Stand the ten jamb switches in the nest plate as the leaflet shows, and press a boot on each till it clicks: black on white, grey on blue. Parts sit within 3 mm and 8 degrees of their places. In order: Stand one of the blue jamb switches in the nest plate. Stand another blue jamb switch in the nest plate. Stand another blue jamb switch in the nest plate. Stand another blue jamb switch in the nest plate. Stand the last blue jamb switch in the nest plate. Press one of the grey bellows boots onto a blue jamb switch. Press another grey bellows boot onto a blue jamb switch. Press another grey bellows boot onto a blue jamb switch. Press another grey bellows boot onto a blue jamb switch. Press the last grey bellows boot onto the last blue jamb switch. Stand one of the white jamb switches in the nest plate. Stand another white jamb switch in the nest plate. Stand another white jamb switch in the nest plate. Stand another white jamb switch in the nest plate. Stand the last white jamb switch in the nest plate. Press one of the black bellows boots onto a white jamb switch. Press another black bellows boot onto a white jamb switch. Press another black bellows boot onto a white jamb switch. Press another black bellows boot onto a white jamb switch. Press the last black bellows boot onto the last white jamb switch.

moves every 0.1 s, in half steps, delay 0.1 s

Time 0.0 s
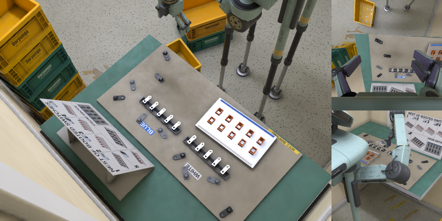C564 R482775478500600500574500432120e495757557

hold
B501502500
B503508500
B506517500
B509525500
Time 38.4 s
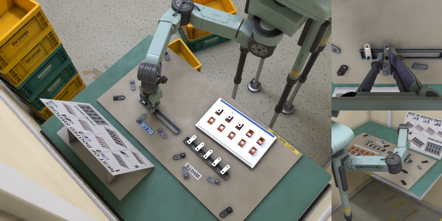C564 R457830417495600496570500428014e491783503

hold
R502488501
R501476503
R501460503
R504450500
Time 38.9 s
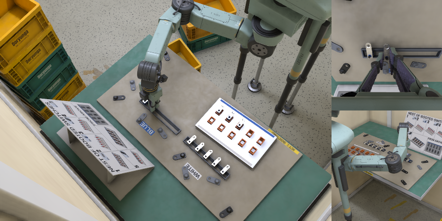C564 R457827417495600496570500428014e491782503

R522448494
R545452487501498498500
R566472479
R579492472
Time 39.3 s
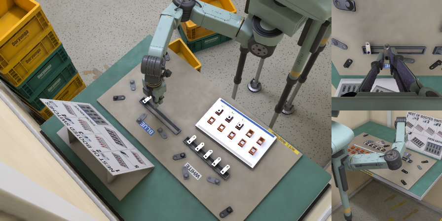C564 R463816415495600496570500429014e492776502

R586500469501498498500
R587500470502498497500
R586502472502498497500
R585502471
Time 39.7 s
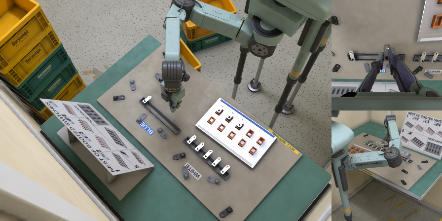C564 R482816409496600497571501430014e491774500

R585502471501498498500
R585500471
R587500470501498498500
R587502470502498497500
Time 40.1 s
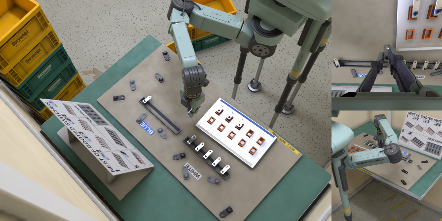C564 R500816403496600498572501430014e490771493

R586502469
R583500470500498496500e497478450
R585500471
R585500471501498498500
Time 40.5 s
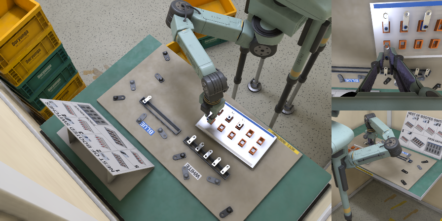C564 R518816396498600499573501431014e489767483

R583500470501498498500
R585500471
R585500471499498497500
R584500473501498498500e502510418
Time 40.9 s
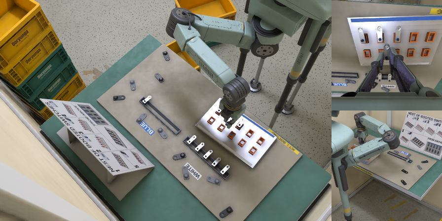C564 R537817390498600499574501432014e490762469

R584500473502498497500e504516414
R580504475
R560516482
R537530489
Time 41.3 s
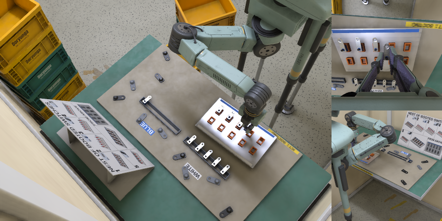C564 R554817384500600501574501433014e492762451

R513532494
R502528497
R498514499
R500504500
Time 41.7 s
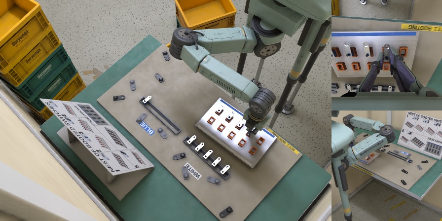C564 R557823383500600500574500433014e492764446

hold
hold
R501500503500498500500
R500502507
R501504505
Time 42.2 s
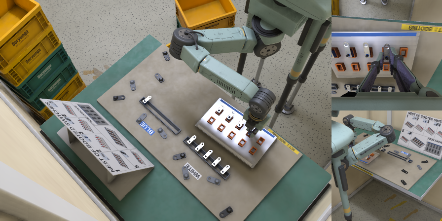C564 R557824383500600500575500434014e492764446

R501506503
R502508501
R500508500
hold
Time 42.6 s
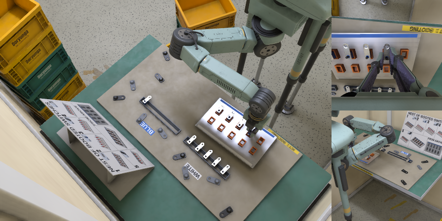C564 R557825384500600500575500434014e492764447

hold
hold
R497500498
R495500497
R494502499
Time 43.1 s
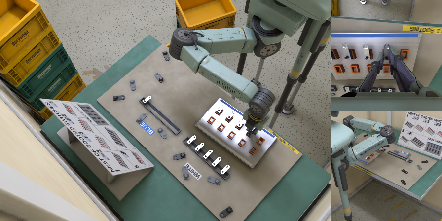C564 R557825384500600500575500434014e492765447

R497504501
R497506501
R497508501
R497508501
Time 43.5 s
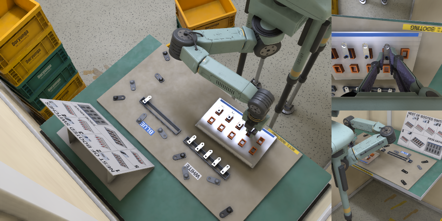C564 R557826383500600500575500434014e492765447

R497506501
hold
hold
R497502501501500503515
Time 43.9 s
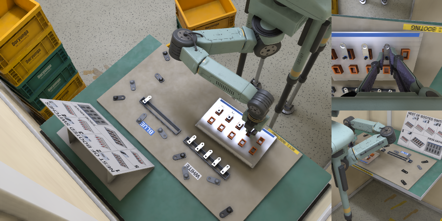C564 R557827383501600500575500434014e492766447

R497502501501500503514
R499502502500500500500
hold
hold
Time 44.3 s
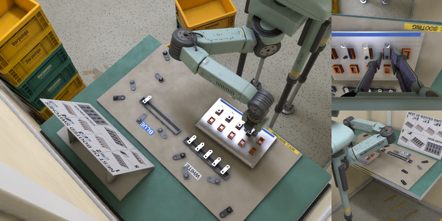C564 R556827383500600500575500434028e492766447

hold
R500490500
R499476502
R495462501
